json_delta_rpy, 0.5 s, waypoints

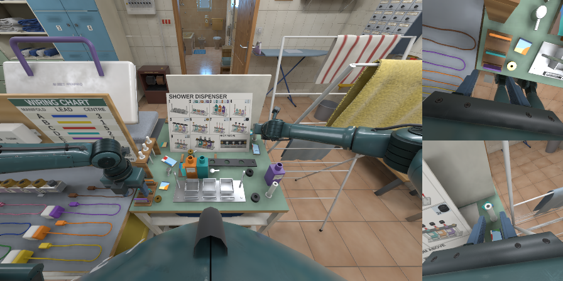R 667 -256 114, 76 -10 -64, -14 -99 0, 32. L 346 266 90, -2 1 -100, 0 -100 -1, 62. Base. Head 0 44. Camera 112 0 569, 72 0 -69, 0 -100 0

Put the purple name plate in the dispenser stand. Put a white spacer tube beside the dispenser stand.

{"right": {"position": {"x": 35.8, "y": 4.2, "z": -28.1}}, "left": {"position": {"x": 1.7, "y": 1.3, "z": -52.9}}, "base": {"forward": -0.2, "left": -0.1, "turn_left": 0.0}}
